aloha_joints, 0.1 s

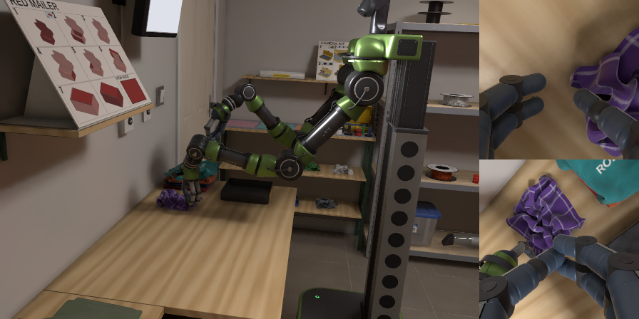R joints -28 34 102 9 -80 150, 659 71 278, 40 1 -92, -55 -80 -24, 0, tips 0 -4 144, 12 4 146, -12 4 147. L joints 5 33 71 26 -80 132, 695 230 54, -6 5 -100, 71 -70 -8, 24, tips 0 21 145, 12 -20 146, -12 -20 147. Torso joints 572. Base. Camera 238 1805 678, 16 -95 -27, -98 -18 4
[0.079, 0.569, 1.246, 0.462, -1.393, 2.303, 0.19, 0.000, 0.021, 0.145, 0.012, -0.020, 0.146, -0.012, -0.020, 0.147, -0.481, 0.596, 1.788, 0.158, -1.397, 2.625, 0.00, 0.000, -0.004, 0.144, 0.012, 0.004, 0.146, -0.012, 0.004, 0.147, 0.572, 0.000, 0.000, 0.000]

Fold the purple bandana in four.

[0.078, 0.569, 1.214, 0.464, -1.364, 2.289, 0.19, 0.000, 0.021, 0.145, 0.012, -0.019, 0.146, -0.012, -0.021, 0.147, -0.481, 0.596, 1.788, 0.158, -1.397, 2.625, 0.00, 0.000, -0.003, 0.144, 0.012, 0.002, 0.145, -0.012, 0.002, 0.146, 0.572, 0.000, 0.000, 0.000]
